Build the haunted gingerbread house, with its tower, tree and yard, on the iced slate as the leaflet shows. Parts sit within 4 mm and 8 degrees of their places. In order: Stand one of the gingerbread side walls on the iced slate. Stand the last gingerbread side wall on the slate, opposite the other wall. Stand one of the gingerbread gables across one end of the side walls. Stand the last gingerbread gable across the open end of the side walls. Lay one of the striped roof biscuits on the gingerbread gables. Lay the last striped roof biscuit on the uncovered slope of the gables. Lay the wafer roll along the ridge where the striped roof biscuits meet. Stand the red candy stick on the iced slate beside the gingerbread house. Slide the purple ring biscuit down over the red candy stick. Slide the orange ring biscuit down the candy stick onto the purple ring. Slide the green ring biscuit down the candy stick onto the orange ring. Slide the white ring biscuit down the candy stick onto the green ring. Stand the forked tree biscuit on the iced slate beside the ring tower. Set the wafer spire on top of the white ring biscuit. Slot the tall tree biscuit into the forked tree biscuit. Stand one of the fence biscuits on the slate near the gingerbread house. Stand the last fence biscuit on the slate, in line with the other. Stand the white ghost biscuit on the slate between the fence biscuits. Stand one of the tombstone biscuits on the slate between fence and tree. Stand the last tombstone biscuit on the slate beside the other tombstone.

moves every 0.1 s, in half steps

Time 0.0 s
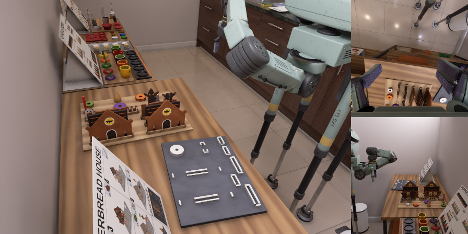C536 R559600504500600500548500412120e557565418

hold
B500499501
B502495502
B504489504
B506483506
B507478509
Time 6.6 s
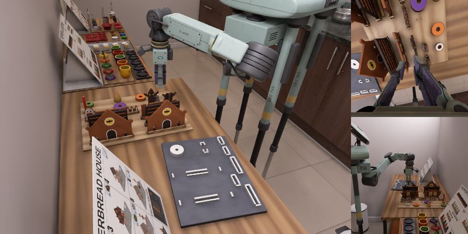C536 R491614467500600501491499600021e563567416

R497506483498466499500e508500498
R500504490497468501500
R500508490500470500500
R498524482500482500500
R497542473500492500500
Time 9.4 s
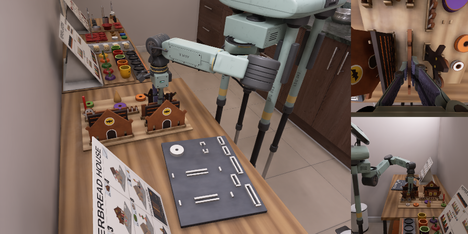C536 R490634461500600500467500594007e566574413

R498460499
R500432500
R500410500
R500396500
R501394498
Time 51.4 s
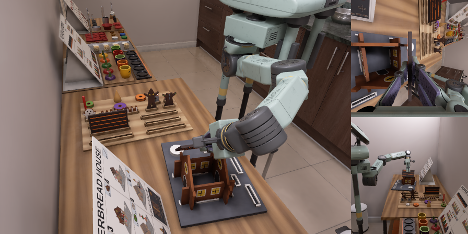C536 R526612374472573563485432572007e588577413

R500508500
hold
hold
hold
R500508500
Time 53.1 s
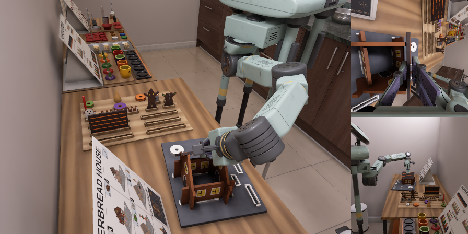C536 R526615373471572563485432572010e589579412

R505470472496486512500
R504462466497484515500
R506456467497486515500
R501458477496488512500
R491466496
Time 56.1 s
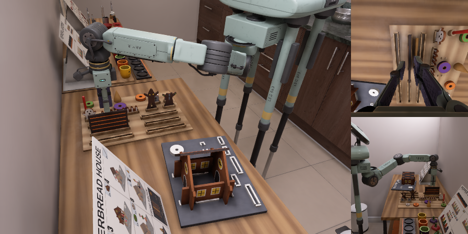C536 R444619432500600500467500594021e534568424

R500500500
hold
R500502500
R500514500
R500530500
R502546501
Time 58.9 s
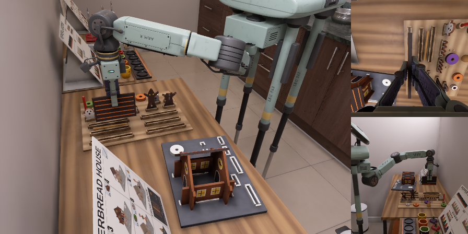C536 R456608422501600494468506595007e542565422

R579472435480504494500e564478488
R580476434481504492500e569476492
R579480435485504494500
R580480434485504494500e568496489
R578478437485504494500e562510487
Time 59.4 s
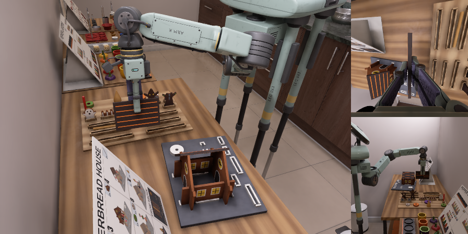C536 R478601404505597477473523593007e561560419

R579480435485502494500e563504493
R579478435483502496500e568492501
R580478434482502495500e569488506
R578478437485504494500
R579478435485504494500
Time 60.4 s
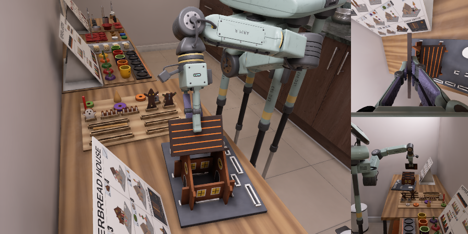C536 R520592370511584447482554582007e597561422

R549522461491502496500e542528500
R537536472495500497500
R526548479
R519558484
R511562491
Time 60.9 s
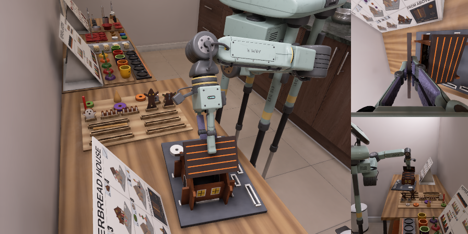C536 R528604363512582444483557580007e606568421

R504552498
R502538501
R500520500
hold
R500500500
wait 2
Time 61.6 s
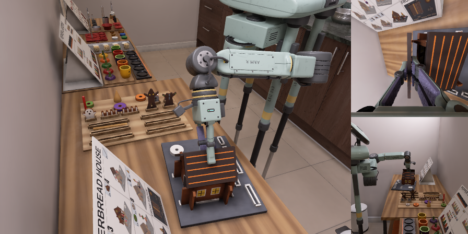C536 R528611363512582444483557580007e608572420

R499508502
R497516501
R497516501
R500512500
hold
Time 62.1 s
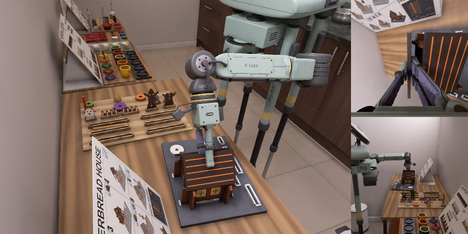C536 R528614363512582444483557580007e608573420

R500502500500500500503
hold
hold
hold
hold
hold
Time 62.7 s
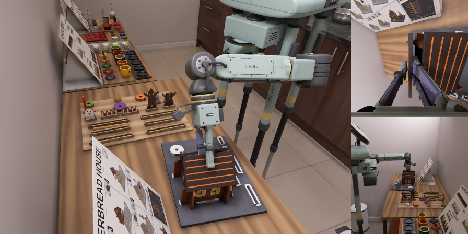C536 R528614363512582444483557580010e608573420

R498486511
R496472519
R495458528
R494454530
R490454525
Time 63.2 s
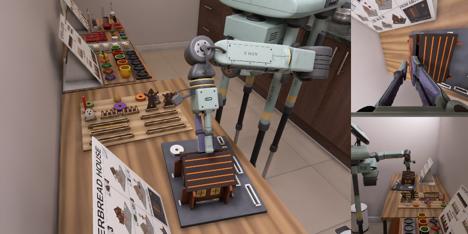C536 R527605369512582444483557580010e607569422

R487458515
R483474510499508497500
R480492511501518496500
R474504513503526492500
R466510518502532489500
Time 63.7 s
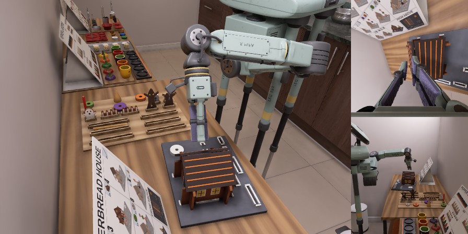C536 R521601373507582443498557582010e605566422

R461514522502534489500
R457516524504536488528
R454516524505538489500e483514486
R454514524504536491500e483516486
R454514524502536489500
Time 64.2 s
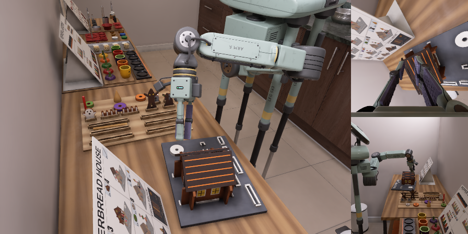C536 R510605378498583445529553580024e600569419

R457514524502536489500
R454514524505538489500
R453516526505538489500
R456516525502536489500
R456514525502536489500
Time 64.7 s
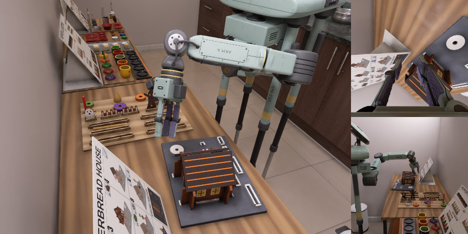C536 R496609386488586450562546563038e594570416

R456514525504536491500
R457514524504536491500
R456516525502538489500
R453516526504538488500
R453514526504536488500
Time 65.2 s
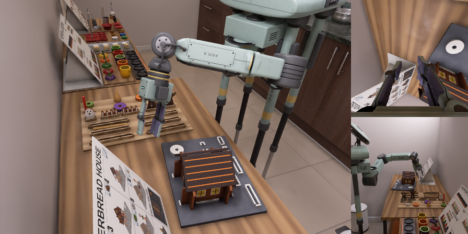C536 R484613393481589459585536539038e586573414

R456514525504536491500
R456514525504538491500
R457514524502536489500
R456516525502536489500
R456516525504536491500
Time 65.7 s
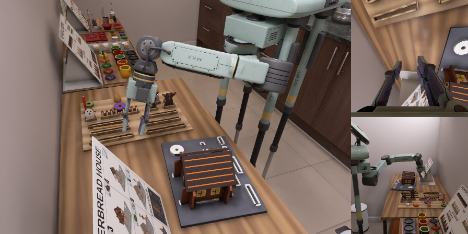C536 R472617400478592469596526508038e576575412

R456514525504536491500
R456514525502536489500
R456514525504538488500
R456514525504536488500
R456514525502536489500
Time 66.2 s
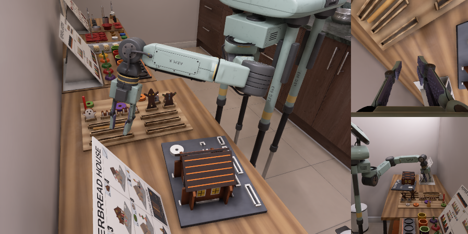C536 R461621406479595478596516479038e563578412

R456516525502538489500
R456516525504538491500
R456514525504536491500
R456514525502536489500
R456514525502536489500
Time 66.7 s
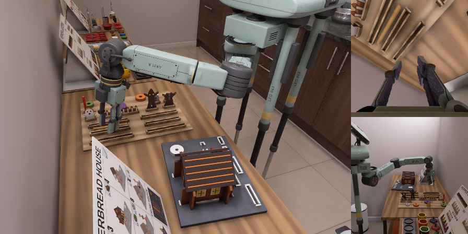C536 R448625413484598489583507444038e548581414

R456514525502536489500
R459514525502536489500
R457514526502536489500
R456516525502536489500
R456516525502538489500
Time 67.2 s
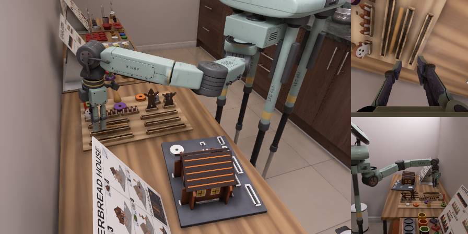C536 R436629420492600496559502419038e532584420

R457514524504536491500
R461512522502534489500
R468512519501530491500
R474516516502524494500
R480522511499516497500
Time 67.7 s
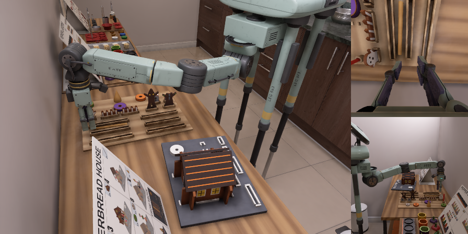C536 R427633425500600500535501406038e517586428

R488530506498508499500
R493532503500502500500
R497522501
hold
hold
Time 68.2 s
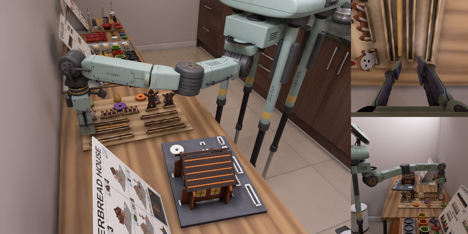C536 R426639426500600500533500406038e515589429

hold
R500514500
R500528500
R502530501
R503524502
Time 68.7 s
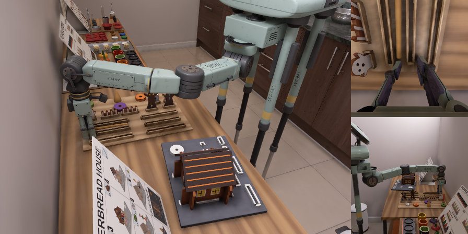C536 R426644426500600500533500406038e516591428

R509514504
R518506505
R526500508
R532498510
R536498511
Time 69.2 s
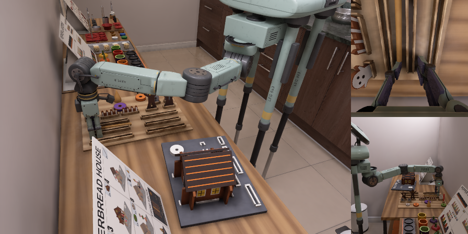C536 R432645428500600500533500406038e522592424

R536500511
R534500511
R534500511
R530496509
R523490506
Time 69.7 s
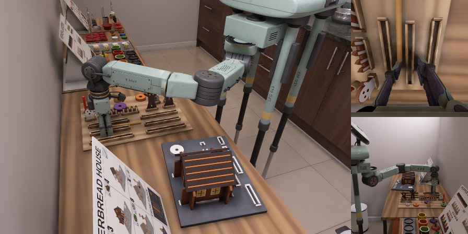C536 R441644431500600500533500406038e530591419

R512476504
R505462503
R521470512
R542488524501502498488
R562500533500504500500e548506477
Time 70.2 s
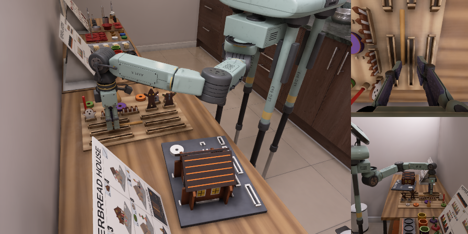C536 R448638435500600500532500405034e535588417

R570502539500504500500
R575504542
R574504541501504498500
R558502533
R538502522
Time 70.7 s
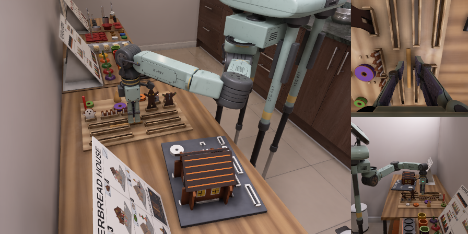C536 R466639445499600500529500404026e549589412

R521502512
hold
hold
hold
R497514501500498500500
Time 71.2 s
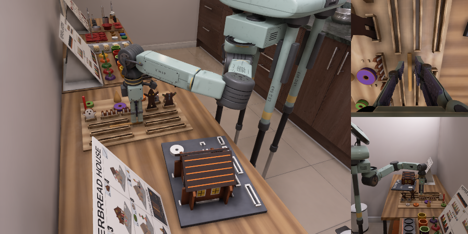C536 R468639446500600500529500404026e551589411

R496528499500496500500
R497530498
R498522499
R500512500
hold
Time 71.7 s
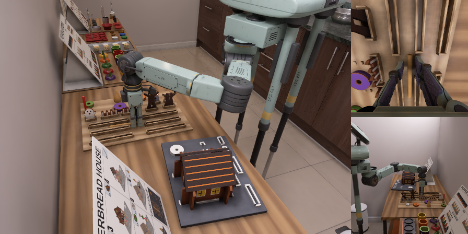C536 R467645446500600500531500405026e550592411

hold
R500500500500500500485
hold
hold
hold
hold
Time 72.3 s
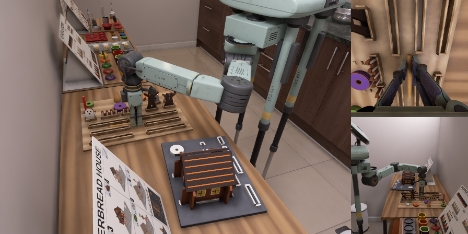C536 R467645446500600500531500405012e550592411

hold
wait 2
R500482500
R501462498
R506434492
R513418482500498500500
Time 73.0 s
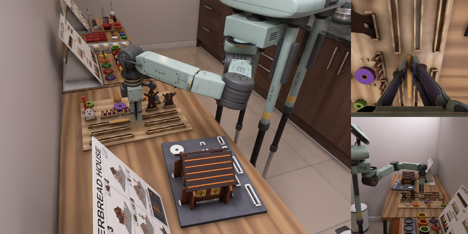C536 R468637445500600500531500405012e551588411

R514432476500490500500
R515458474501478498500
R513478477501470498500
R511486481500464500500
R514490480500462500500
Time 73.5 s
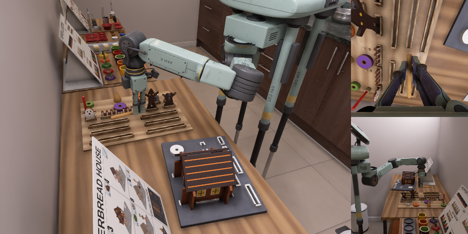C536 R471626439500600500551500414012e556582412

R517490475500464500500
R519488469498462499500
R520486468498462499500
R521486466500462500500
R521486466500464500500
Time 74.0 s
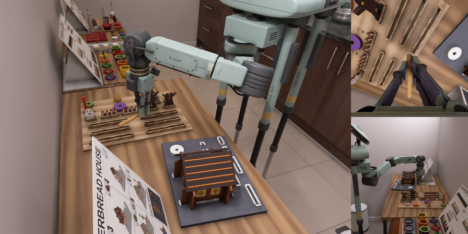C536 R476623432500600500575500434012e563578411

R521486466500462500500
R521486466500462500500
R520486468500464500500
R523486467500464500500
R523486467500462500500
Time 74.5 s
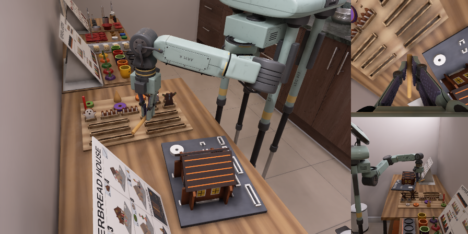C536 R482619422500600500595500467012e571575412

R521486466498462499500
R521486466499464497500
R521486466501462498500
R521486466500462500500
R521486466499464502500
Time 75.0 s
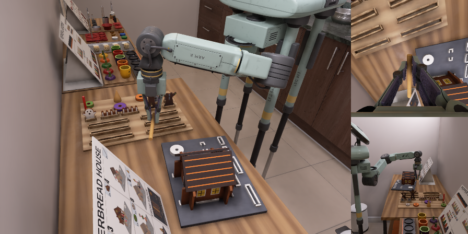C536 R488615412500600500600500503012e577572413

R521486466500464500500
R521486466500462500500
R521486466498462499500
R521486466498462499500
R523486467500462500500
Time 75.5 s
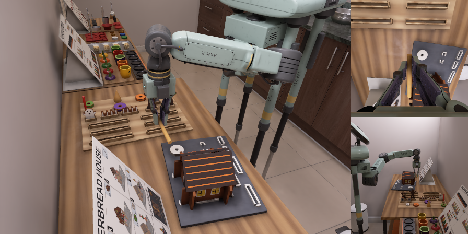C536 R494611403500600500593500537012e581568415

R523486467500462500500
R521486466500464500500
R521486466498464499500
R521486466498462499500
R521486466500462500500
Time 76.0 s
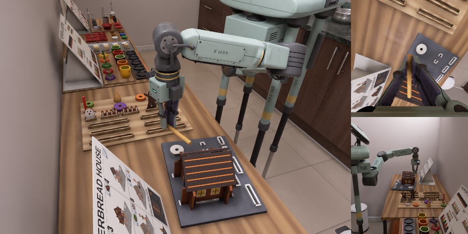C536 R499608395500600500576500565012e585565417

R521486466500462500500
R521486466500462500500
R522486469500464500500
R523486467498464499500e503482509
R521486466498462499500
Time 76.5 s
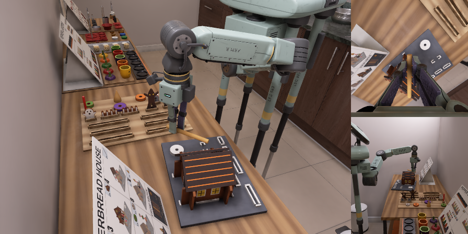C536 R505604386500600501549499587012e587562419

R521486466499462502500
R521486466499464502500e503510495
R521486466498464499500e498514492
R520488468500462500500
R520488468500462500500
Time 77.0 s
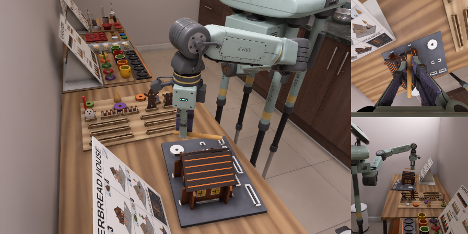C536 R512600375500600500512500599012e587563418

R518488474498466499500
R514492480498468499500
R509496487500470500500
R505502489500474500500
R510514482498484499500
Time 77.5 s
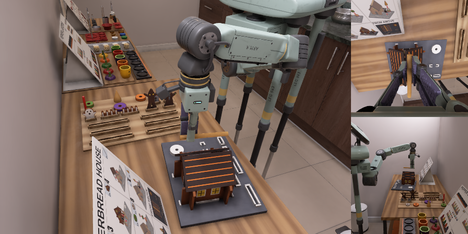C536 R515598370500600500482500598012e587561419

R514528476
R511536484500498500500
R503536495
R500520500
R500506500
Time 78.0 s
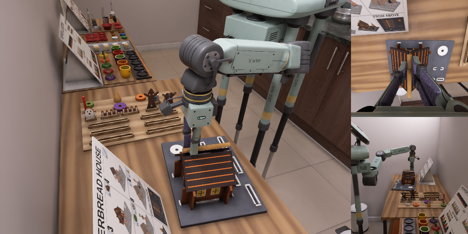C536 R517606367500600500479500598012e589565418

hold
hold
R502508501
R502514501502500501500
R502514501
R502510501
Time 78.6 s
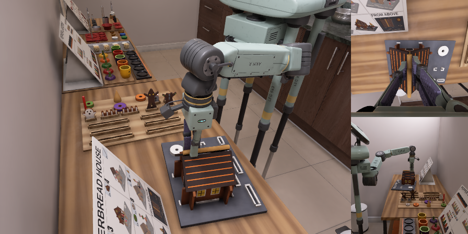C536 R517608367500600501479499598012e590566417

hold
R501502498500500500508
hold
hold
hold
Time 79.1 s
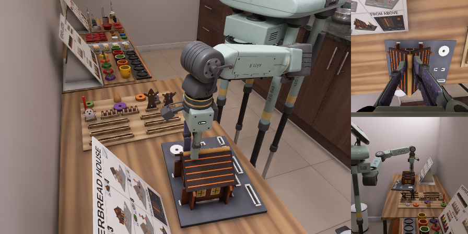C536 R517609367500600501479499598020e590566417

hold
hold
R498484503
R493468507
R479460520500504500500
R463468533500506500500
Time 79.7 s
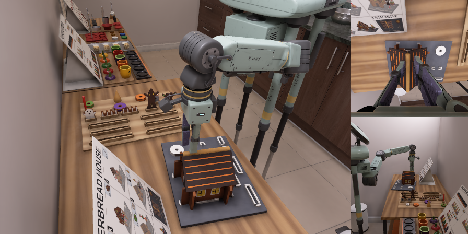C536 R516603369500600501480499598020e588564418

R440484551500512500500
R426502565500516500505
R418512572500516500500
R421512572500516500500
R421510572500516500500e452510491
